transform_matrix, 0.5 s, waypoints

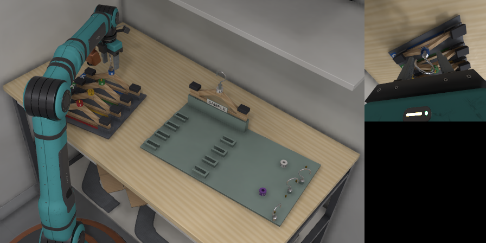R 692 183 150, 0 0 -100, -21 -98 0, 56. Camera -612 -798 1376, 65 32 -69, 46 -89 3
matrix: 0.977 -0.214 0.004 0.692 -0.214 -0.977 0.001 0.183 0.003 -0.002 -1.000 0.150; gripper: 0.056

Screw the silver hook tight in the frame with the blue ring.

matrix: 0.995 0.104 0.001 0.692 0.104 -0.995 0.002 0.183 0.002 -0.002 -1.000 0.150; gripper: 0.016
